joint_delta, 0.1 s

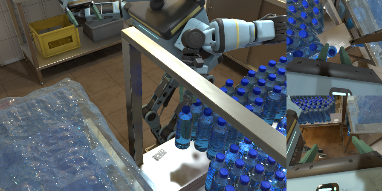R joints 109 32 -35 104 -66 89 -21, 437 -71 366, -6 81 -58, 99 13 9, 110. L joints 64 126 -15 134 -82 81 80, 332 489 265, 33 39 -86, 77 -64 1, 36. Torso joints 397. Camera 887 1053 949, -41 -64 -65, -83 55 -1

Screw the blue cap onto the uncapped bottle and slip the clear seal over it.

R500500500499500500500500 L557487445540487473447498
